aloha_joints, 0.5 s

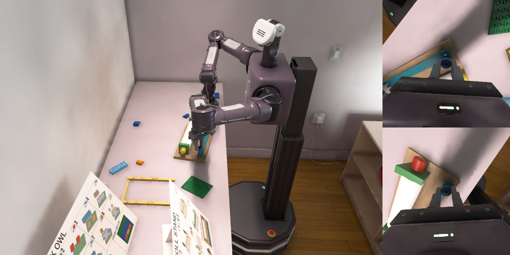R joints 102 48 -121 132 -68 -8 53, 326 -174 82, 0 0 -100, -89 -46 0, 25. L joints 95 28 -111 116 -71 -4 134, 373 78 81, 0 0 -100, 69 73 0, 25. Torso joints 699. Base. Camera 338 1364 1177, 5 -80 -60, -100 -5 -1
[1.666, 0.485, -1.935, 2.025, -1.246, -0.065, 2.330, 0.23, 1.784, 0.829, -2.114, 2.298, -1.183, -0.146, 0.923, 0.22, 0.699, 0.000, 0.000, 0.000]

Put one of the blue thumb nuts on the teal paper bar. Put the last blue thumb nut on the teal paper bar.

[1.633, 0.495, -1.896, 2.020, -1.280, -0.078, 2.803, 0.00, 1.848, 0.800, -2.181, 2.300, -1.136, -0.120, -0.127, 0.00, 0.698, 0.000, 0.000, 0.000]
